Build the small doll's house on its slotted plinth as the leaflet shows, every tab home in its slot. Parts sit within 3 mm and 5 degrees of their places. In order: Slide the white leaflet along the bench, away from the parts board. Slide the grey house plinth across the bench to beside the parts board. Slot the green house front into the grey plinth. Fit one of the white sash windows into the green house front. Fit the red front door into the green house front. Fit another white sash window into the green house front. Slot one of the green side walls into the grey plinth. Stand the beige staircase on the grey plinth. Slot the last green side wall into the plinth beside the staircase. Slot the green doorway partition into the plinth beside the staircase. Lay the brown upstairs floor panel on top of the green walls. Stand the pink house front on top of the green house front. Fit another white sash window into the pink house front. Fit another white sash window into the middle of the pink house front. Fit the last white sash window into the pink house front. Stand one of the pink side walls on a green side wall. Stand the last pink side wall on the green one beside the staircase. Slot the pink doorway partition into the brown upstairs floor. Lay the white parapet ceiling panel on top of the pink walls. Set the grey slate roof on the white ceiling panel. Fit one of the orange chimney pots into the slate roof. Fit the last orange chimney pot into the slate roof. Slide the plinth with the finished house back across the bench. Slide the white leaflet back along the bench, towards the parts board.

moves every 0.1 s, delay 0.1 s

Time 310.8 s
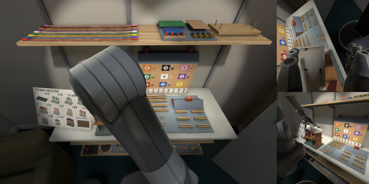C544 R488651369557582506462533413152t500408676i530591678m500591678r470591678e490537296

R487492516491498516500
R486492519493497517500
R486493522495496518500
R485495525496496518500e508500511
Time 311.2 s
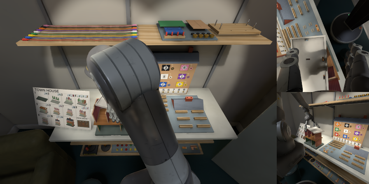C544 R481648378532595496460510409152t500408676i530591678m500591678r470591678e498535303

R485499529498495518500e505503513
R485504532501494518500
R487507531503494516500
R490508526503496512500
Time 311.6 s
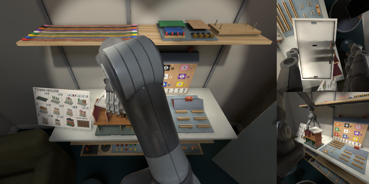C544 R474649391507600497467500406152t500408676i530591678m500591678r470591678e500537309

R493506517503497508500
R498504507
hold
hold
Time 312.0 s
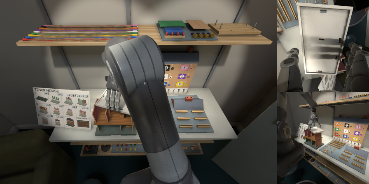C544 R472650396500600500470500405152t500408676i530591678m500591678r470591678e501538312

hold
R500500500
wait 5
R501508500500501501500
R501516500
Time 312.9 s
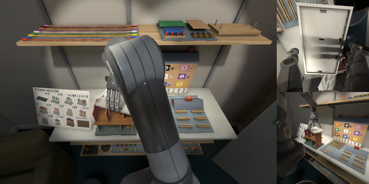C544 R472650396500600500470500405152t500408676i530591678m500591678r470591678e501538312

R501518500
R500515500
R500508500500500500500
hold
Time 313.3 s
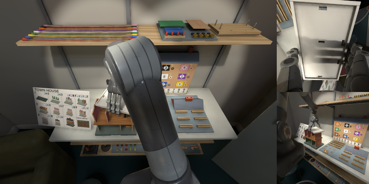C544 R472658396499600500469500405152t500407676i530591678m500591678r470591678e499540315

R500500500
Rt500504500i500495500m500495500r500495500
Rt500505500m500494500
Rt500500499i500495500m500495500r500496500
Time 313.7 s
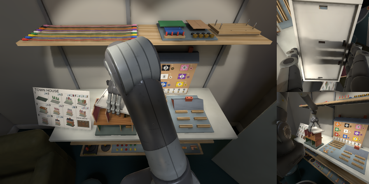C544 R472658396499600500469500405152t500410677i530588678m500588678r470588678e499540315

Rt500499500i500501500m500499500r500501500
Rt500510504i500496502m500496502r500496502
Rt500522507i500490504m500491504r500490504
Rt500529507i500486504m500486504r500486504
Rm500486504
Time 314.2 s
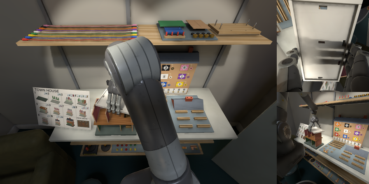C544 R472658396499600500469500405150t500412677i530586679m500586679r470586679e499540315

Ri500486503r500486503
Rt500525506m500485504
hold
R500499499
R501494497
R501490492
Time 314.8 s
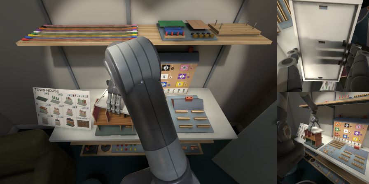C544 R472658395500600500469500405149t500413677i530585679m500585679r470585679e499540314

R502490483
R503493474
R504496471
R504497471
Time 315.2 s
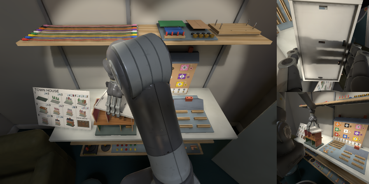C544 R473655387499600500469500405149t500413677i530585679m500585679r470585679e503536308

R503498475
R502498480499501499500
R501499488499508499500
R500499497500516500500e496499496
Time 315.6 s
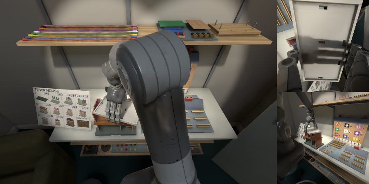C544 R474654376500600500464500407149t500413677i530585679m500585679r470585679e508532300

R501499500500524500500
R500499500499531500500
R500499500499537500500
R500499500500541500500
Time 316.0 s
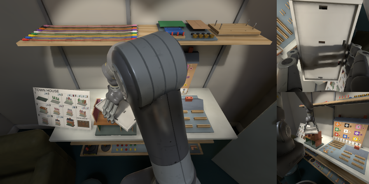C544 R474655376500600499425499433149t500413677i530585679m500585679r470585679e506532300

R500499500500542500500
R500499500500542500500
R500499500500542500500e492502495
R500499499500542500500
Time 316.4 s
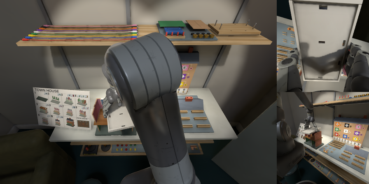C544 R474654377500600500401499486149t500413677i530585679m500585679r470585679e504532299

R500499499500542499500
R501499500500542500500
R500499501500542500500
R500499500500542500500e489503496
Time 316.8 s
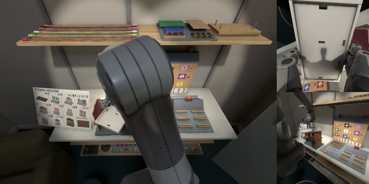C544 R474654376500600500418500557149t500413677i530585679m500585679r470585679e500533296

R500499500500542500500
R500500499500542500500
R501499500500539500500
R500499500500534500500
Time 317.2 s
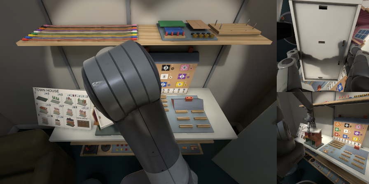C544 R474654376500600500469500595149t500413677i530585679m500585679r470585679e495534294

R500499500500526500500
R500499499500518500500
R500499499500509500500e494502497
hold
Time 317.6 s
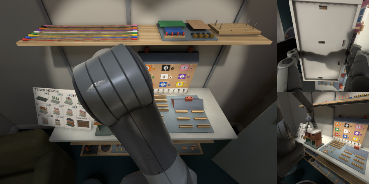C544 R474654376500600500498500600149t500413677i530585679m500585679r470585679e493535293

R500499500500500500500
hold
hold
hold
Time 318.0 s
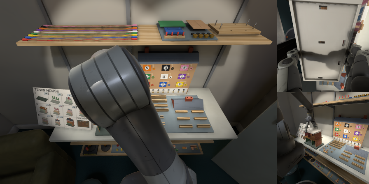C544 R474654376500600500499500600149t500413677i530585679m500585679r470585679e492535293

hold
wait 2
R494500507
R489501514499501500500
R486502517498501500500
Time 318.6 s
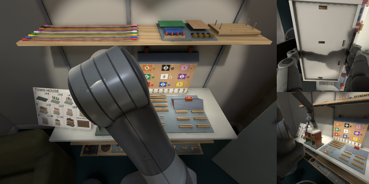C544 R473654378500600500499500600149t500413677i530585679m500585679r470585679e491536294

R486502517498500500500
R486501517
R486501517499500500500
R487502516
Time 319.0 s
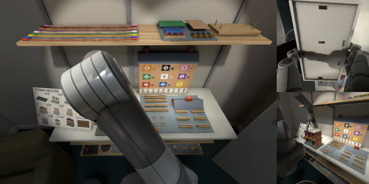C544 R467656385500600497500503600149t500413677i530585679m500585679r470585679e484542301

R489502514499500500500
R493503508
R498505502
R500503500
